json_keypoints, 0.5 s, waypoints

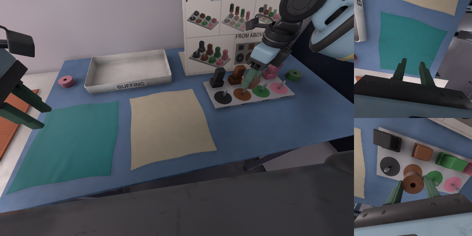R 510 -301 80, 1 0 -100, 56 -83 0, 51. L 401 266 139, 0 0 -100, -100 -5 0, 34. Base. Camera 209 -10 364, 54 -7 -84, -14 -99 0
{"right": {"points": [509.0, -301.7, 200.4, 490.4, -272.1, 80.3, 529.9, -330.6, 80.5]}, "left": {"points": [401.6, 265.5, 259.3, 374.6, 264.7, 139.3, 428.3, 267.1, 139.3]}, "base": [0.0, 0.0, 0.000]}

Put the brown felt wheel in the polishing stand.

{"right": {"points": [511.2, -301.0, 185.2, 494.3, -275.3, 65.3, 528.4, -325.8, 65.1]}, "left": {"points": [401.6, 265.5, 259.2, 374.6, 264.7, 139.3, 428.3, 267.2, 139.2]}}
